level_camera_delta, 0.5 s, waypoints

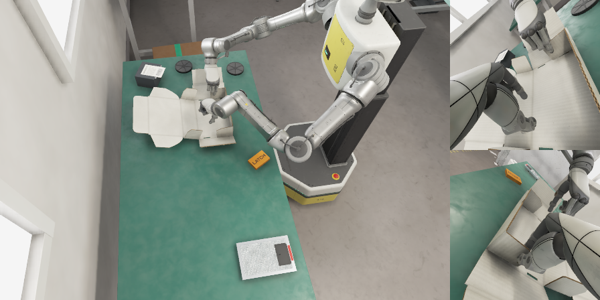R -45 1245 1160, -8 99 -10, 13 -9 -99, 0, tips 18 44 134, 18 57 135, 7 49 68, -11 46 60. L -67 1206 967, -19 98 2, 51 12 -85, 25, tips 14 -21 134, 16 -78 136, 7 -47 80, -11 -44 71. Base. Camera 1296, 1 84 54, 100 -1 0

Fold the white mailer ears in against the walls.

R501507501500500500501t502528487i506473485m500499500r500499501 L473474453498531514491t501492499i501509499m500500501r500501500 B500500500
